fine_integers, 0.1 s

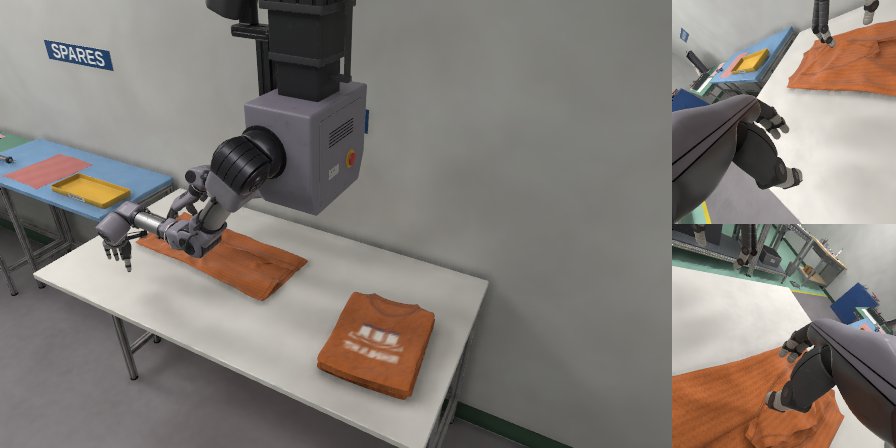R 630 -136 925, 0 0 -100, 82 58 0, 55, tips 15 12 125, 24 82 126, 5 83 125, -14 82 121, -35 82 109. L 631 135 928, 0 0 -100, -82 58 1, 56, tips 15 -11 125, 24 -82 125, 5 -82 125, -14 -83 122, -36 -83 110. Base. Camera -567 958 1900, 39 -75 -53, -88 -47 2
62989,-13612,92478,14432,27888,-41,5538,1515,1192,12464,2367,8199,12555,500,8260,12539,-1396,8243,12147,-3549,8242,10929,63094,13549,92777,14421,-27892,-86,5587,1453,-1124,12455,2369,-8222,12542,500,-8200,12526,-1396,-8251,12159,-3562,-8307,10961,0,0,0

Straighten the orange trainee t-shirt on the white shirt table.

62914,-13634,92441,14433,27888,-34,5578,1523,1200,12462,2372,8201,12508,500,8241,12535,-1412,8223,12145,-3573,8297,10927,63001,13532,92791,14424,-27893,-89,5570,1465,-1132,12457,2389,-8177,12543,500,-8204,12525,-1419,-8205,12162,-3562,-8241,10960,-5712,-2361,-27
